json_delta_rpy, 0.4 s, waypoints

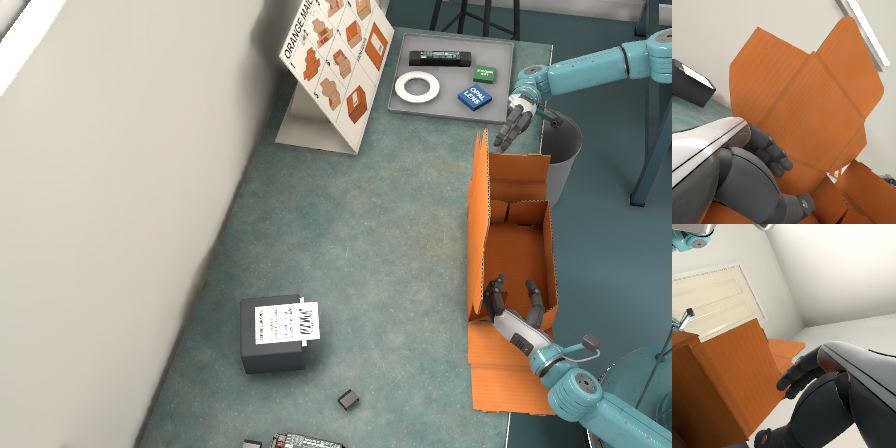R 557 -221 901, 38 84 -38, -7 43 90, 49, tips 15 15 125, 21 79 126, 4 79 125. L 495 93 884, 9 -99 -10, -98 -7 -16, 35, tips 21 -23 124, 21 -73 125, 6 -74 125. Base. Camera 577 889 2114, 18 -57 -80, -97 -23 -5

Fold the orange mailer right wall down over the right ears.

{"right": {"position": {"x": -3.7, "y": 53.8, "z": 4.0}, "rotation": {"roll": -1.0, "pitch": 0.1, "yaw": 0.5}, "grip": 0.59, "thumb": {"thumb_x": 0.0, "thumb_y": -3.0, "thumb_z": 0.0}, "index": {"index_x": 0.0, "index_y": 3.9, "index_z": 0.0}, "middle": {"middle_x": 0.0, "middle_y": 4.0, "middle_z": 0.0}}, "left": {"position": {"x": -0.1, "y": -1.6, "z": -11.1}, "rotation": {"roll": -1.7, "pitch": 0.3, "yaw": -0.1}, "grip": 0.39, "thumb": {"thumb_x": -5.8, "thumb_y": 1.3, "thumb_z": -0.2}, "index": {"index_x": 0.0, "index_y": -0.2, "index_z": 0.0}, "middle": {"middle_x": -2.0, "middle_y": -0.1, "middle_z": 0.0}}, "base": {"forward": 0.0, "left": 0.1, "turn_left": 0.0}}
